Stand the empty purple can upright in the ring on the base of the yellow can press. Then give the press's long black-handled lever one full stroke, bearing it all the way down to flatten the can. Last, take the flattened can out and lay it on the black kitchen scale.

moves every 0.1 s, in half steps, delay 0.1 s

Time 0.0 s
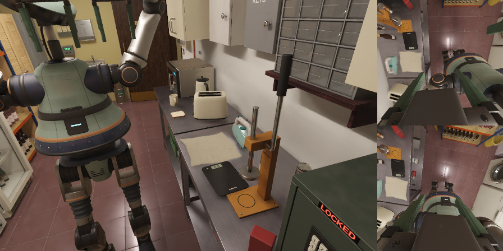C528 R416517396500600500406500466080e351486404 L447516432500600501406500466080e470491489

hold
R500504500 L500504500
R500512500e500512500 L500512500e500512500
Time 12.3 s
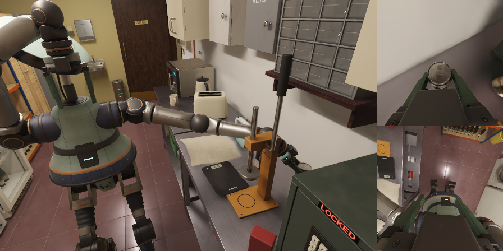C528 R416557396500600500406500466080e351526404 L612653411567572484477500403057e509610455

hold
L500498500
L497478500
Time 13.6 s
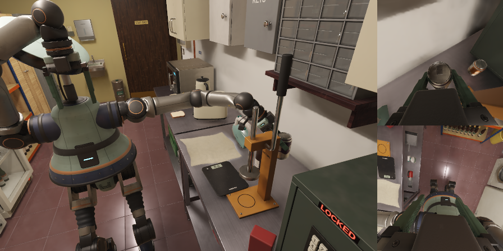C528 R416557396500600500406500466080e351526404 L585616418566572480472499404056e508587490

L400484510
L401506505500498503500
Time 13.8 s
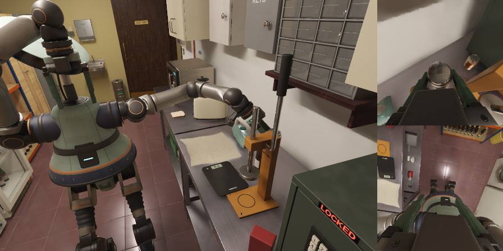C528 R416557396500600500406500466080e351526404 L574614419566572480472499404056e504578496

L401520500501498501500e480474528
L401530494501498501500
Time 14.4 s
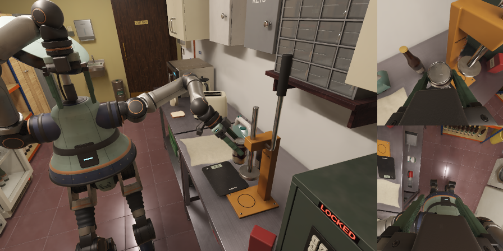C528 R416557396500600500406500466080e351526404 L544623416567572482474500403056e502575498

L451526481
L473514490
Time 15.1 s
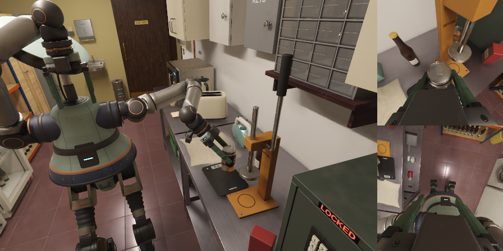C528 R416557396500600500406500466080e351526404 L537627413567572482474500404056e504579495

L479532473
L472552458
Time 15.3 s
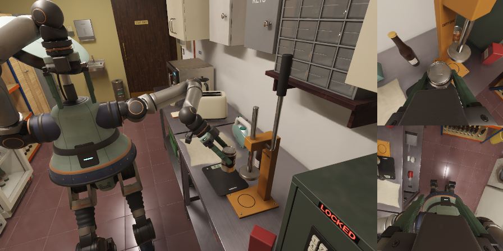C528 R416557396500600500406500466080e351526404 L535629411567572482474499404056e506583492

L472566443
L492568441
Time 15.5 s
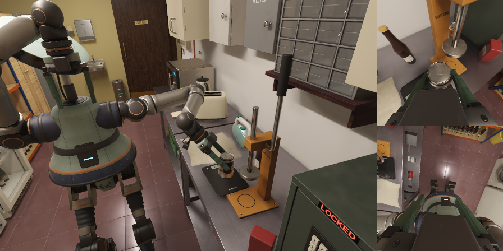C528 R416557396500600500406500466080e351526404 L532635406566572482474500404056e509594485

L517562443
L544542456
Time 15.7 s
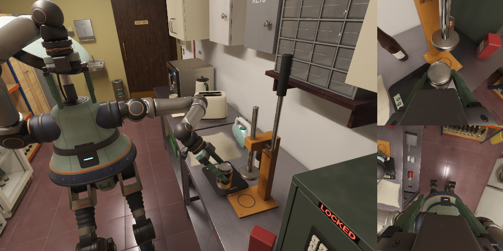C528 R416557396500600500406500466080e351526404 L532642400566572482474500404056e510604479

L559522469
L565510478499500499500
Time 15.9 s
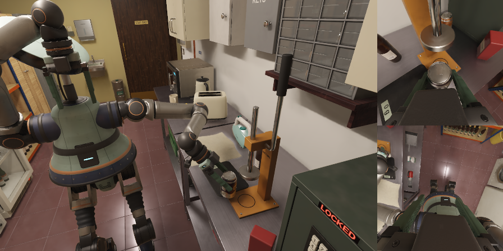C528 R416557396500600500406500466080e351526404 L538646395567572482474500403056e510607476

L559506483
L547510487
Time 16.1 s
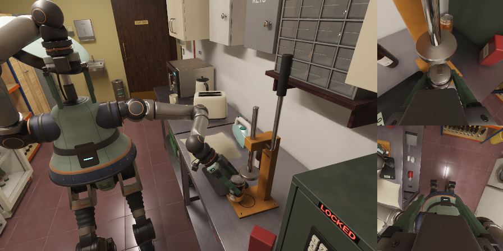C528 R416557396500600500406500466080e351526404 L545648393567572482474500403056e510608475

L530516490500500500524
L516512496
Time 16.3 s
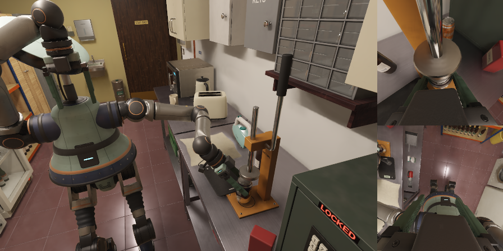C528 R416557396500600500406500466080e351526404 L549649392567572482474500403056e510609474

L506504500
hold
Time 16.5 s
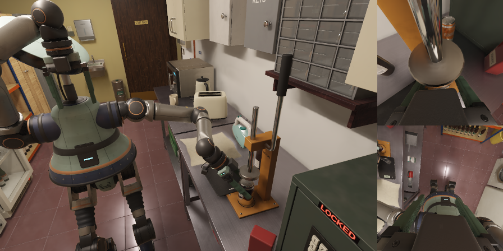C528 R416557396500600500406500466080e351526404 L551650392567572482474500403072e510609474

hold
hold
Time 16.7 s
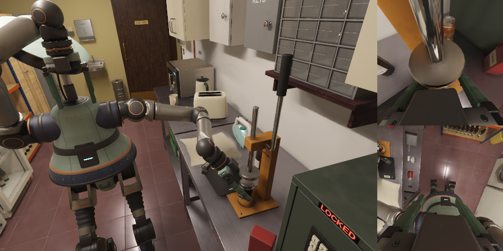C528 R416557396500600500406500466080e351526404 L551650392567572482474500403080e510609474

hold
hold
L473496507
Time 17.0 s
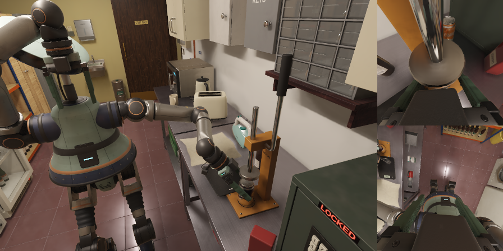C528 R416557396500600500406500466080e351526404 L551650392567572482474500403080e510609474

L445492515
L426484520496498504500
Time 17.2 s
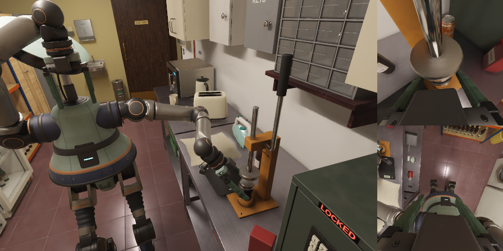C528 R416557396500600500406500466080e351526404 L545649393567572482474500403080e510608476

L426478517490498510500
L449472506482496518500
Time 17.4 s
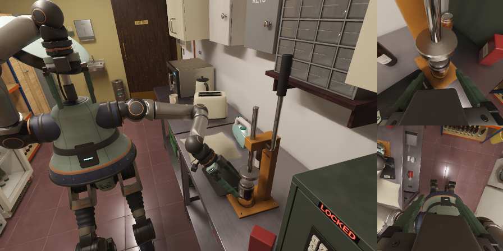C528 R416557396500600500406500466080e351526404 L537647395565573480475495403080e510605478

L475468494476494524500
L490464490473494527500
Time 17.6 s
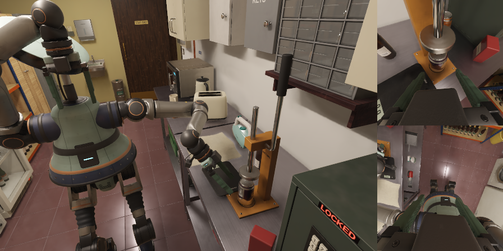C528 R416557396500600500406500466080e351526404 L534643395559576474478485404080e510601480

L492462489472494525500
L492460489472494525500
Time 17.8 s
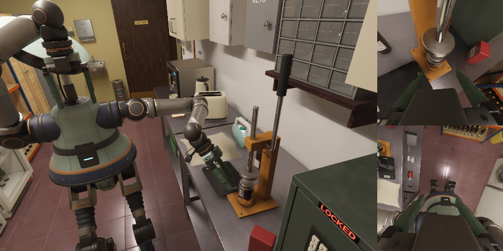C528 R416557396500600500406500466080e351526404 L533639393553579467482472406080e510595484

L492460489472494525500
L494456489472492525500
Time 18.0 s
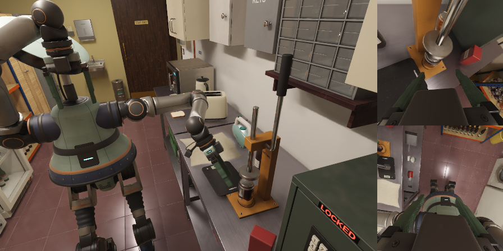C528 R416557396500600500406500466080e351526404 L532635392546579460488461409080e508589488

L493454490472494525500
L494452489472494525500
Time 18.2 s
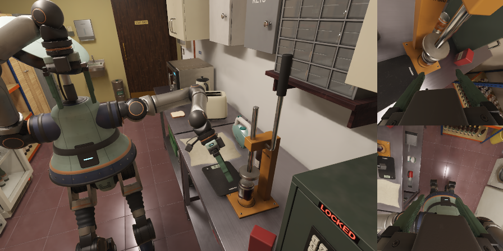C528 R416557396500600500406500466080e351526404 L531630391540579453494451413080e507583491

L494450489472494525500
L494448489472494525500
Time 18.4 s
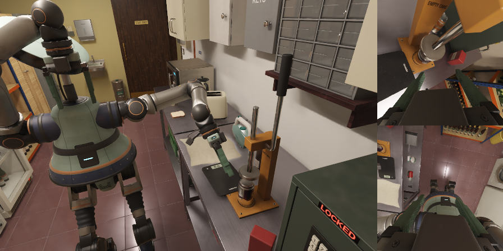C528 R416557396500600500406500466080e351526404 L531625390534576445501441419080e505579494

L496442490472494525500e484484527
L496436490470494524500e486492525
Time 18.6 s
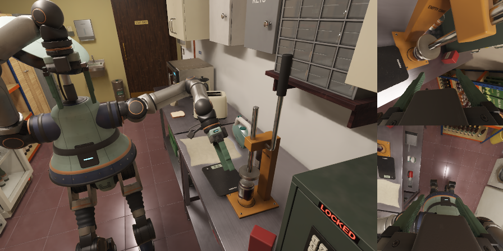C528 R416557396500600500406500466080e351526404 L530619389528573438509433426080e503577497

L497432489470494524500
L499426490470494524500
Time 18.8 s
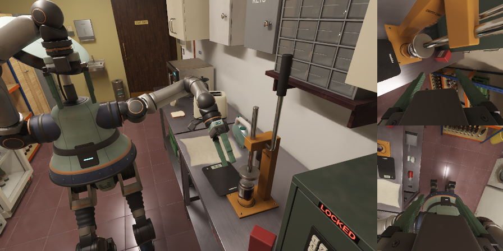C528 R416556396500600500406500466080e351526404 L530611387524568430517427434080e502577499

L500420492470494524500
L503414492472494523500
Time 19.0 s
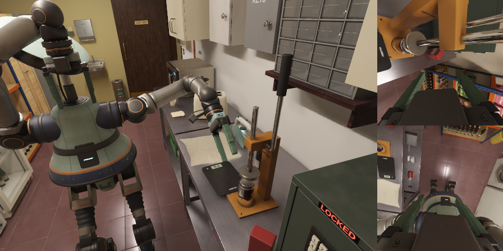C528 R416557396500600500406500466080e351526404 L530603386520561423526421444080e501577501

L504414493472492523500
L504414493470492524500
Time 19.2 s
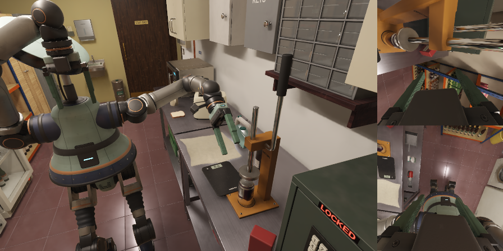C528 R416557396500600500406500466080e351526404 L530593385517554418534418453080e500577502

L506418494469492523500
L507424496469492523500
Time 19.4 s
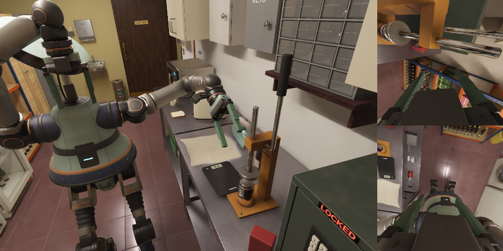C528 R416557396500600500406500466080e351526404 L531584385516546412542417464080e500578502

L507434499472494523500
L508440503470494524500
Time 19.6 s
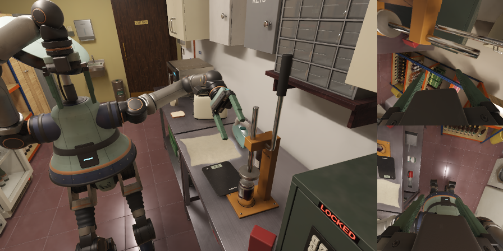C528 R416557396500600500406500466080e351526404 L532577385514537408550417474080e500579503

L508450503470492524500
L511458506472490523500
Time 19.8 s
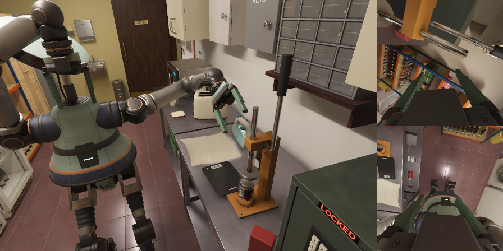C528 R416557396500600500406500466080e351526404 L533571385514528405558420485080e499579504

L513462504472490523500
L518464504472490525500
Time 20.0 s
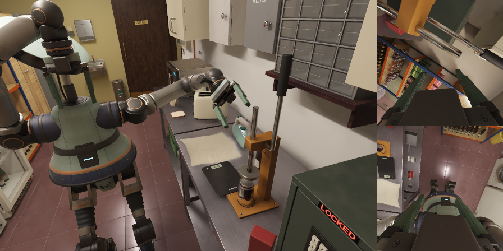C528 R416557396500600500406500466080e351526404 L534567385516519403565424496080e498579506

L521466504472490525484
L524466504474490525500
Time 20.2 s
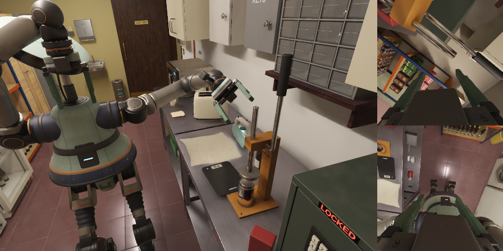C528 R416557396500600500406500466080e351526404 L536563386518510402572431506076e498580507

L524466504474490525500
L525468503474490525500
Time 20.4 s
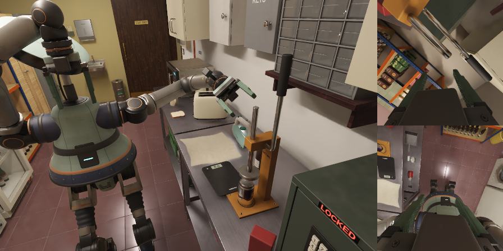C528 R416557396500600500406500466080e351526404 L539560386522503402578439515064e498580507

L528470503473490527500
L528470503473490527500
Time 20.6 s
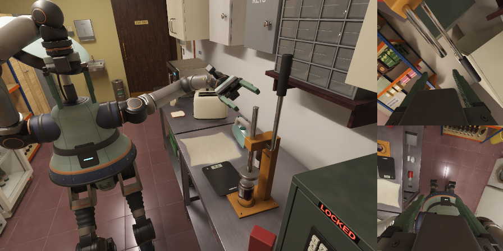C528 R416557396500600500406500466080e351526404 L542556386525495403583449524064e498580507

L528470503474490525500
L530468504476488527500
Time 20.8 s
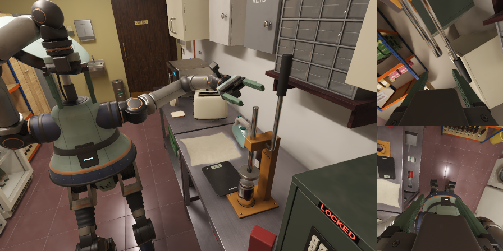C528 R416557396500600500406500466080e351526404 L545553387530489405586460532064e498578506

L531468506476488527500
L530470504474490525500
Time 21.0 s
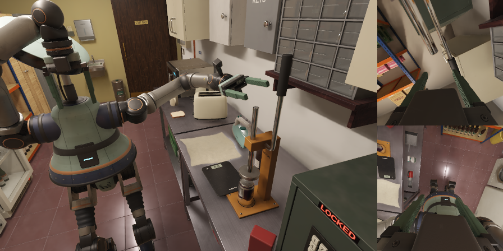C528 R416557396500600500406500466080e351526404 L548550387536484408588472539064e497573506

L533470501474490525500
L537470494477490525500
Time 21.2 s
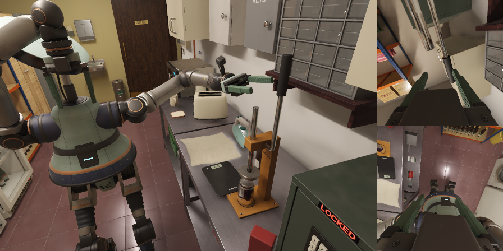C528 R416557396500600500406500466080e351526404 L552546388541478411588485545064e496570504

L540470480480490523500
L543472461486494514500
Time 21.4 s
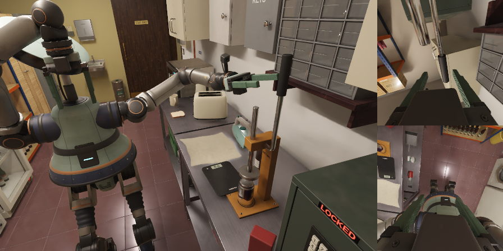C528 R416557396500600500406500466080e351526404 L556543386546475415587496549064e497566501

L540478444493498507460
L535484445499500501460
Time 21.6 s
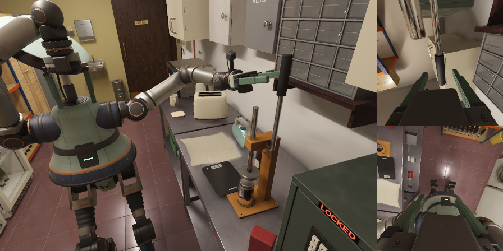C528 R416557396500600500406500466080e351526404 L561540380548474416587500549060e500565494

L526488455500500500462
L513494476
